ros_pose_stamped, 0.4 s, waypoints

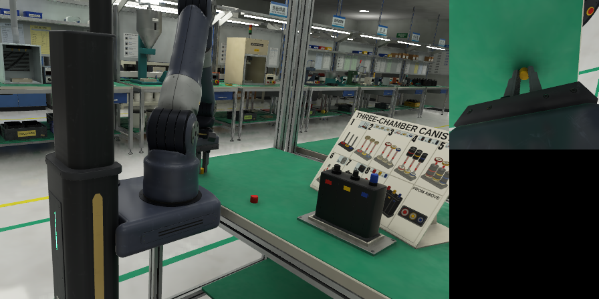R 320 211 17, 0 0 -100, -100 1 0, 19. Base. Camera -428 -757 413, 64 73 -25, 76 -64 7
pose: {position: {x: 0.3200, y: 0.2114, z: 0.0165}, orientation: {x: 0.705, y: -0.709, z: 0.002, w: 0.001}}
gripper: {position: 0.0193}
base: {forward: 0.0000, left: 0.0000, turn_left: 0.000}

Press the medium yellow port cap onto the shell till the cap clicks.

pose: {position: {x: 0.3204, y: 0.2115, z: 0.0209}, orientation: {x: 0.706, y: -0.709, z: -0.003, w: -0.001}}
gripper: {position: 0.0100}
base: {forward: 0.0004, left: -0.0004, turn_left: 0.001}
